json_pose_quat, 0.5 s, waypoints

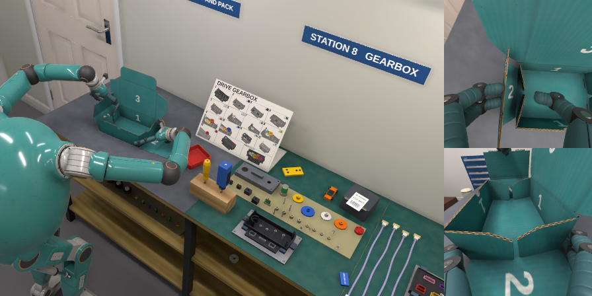R 574 -182 29, 9 90 -42, 100 -9 1, 126, tips 0 -89 136, 12 80 142, -12 79 143. L 574 43 133, 48 0 -88, 0 -100 0, 44, tips 0 32 130, 12 -29 131, -12 -31 130. Base. Camera -694 -1099 1273, 71 29 -64, 44 -89 9
{"right": {"position": [0.574, -0.182, 0.029], "rotation": [0.358, -0.621, -0.569, -0.401], "gripper": 0.126, "thumb": [0.000, -0.089, 0.136], "index": [0.012, 0.080, 0.142], "middle": [-0.012, 0.079, 0.143]}, "left": {"position": [0.574, 0.043, 0.133], "rotation": [0.001, 0.969, 0.001, 0.245], "gripper": 0.044, "thumb": [0.000, 0.032, 0.130], "index": [0.012, -0.029, 0.131], "middle": [-0.012, -0.031, 0.130]}, "base": [0.000, 0.000, 0.000]}

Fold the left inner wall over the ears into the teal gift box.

{"right": {"position": [0.573, -0.181, 0.027], "rotation": [0.361, -0.619, -0.573, -0.398], "thumb": [0.000, -0.075, 0.144], "index": [0.012, 0.062, 0.149], "middle": [-0.012, 0.070, 0.147]}, "left": {"position": [0.584, 0.155, 0.111], "rotation": [0.025, 0.959, 0.006, 0.282], "index": [0.012, -0.030, 0.131], "middle": [-0.012, -0.030, 0.130]}}
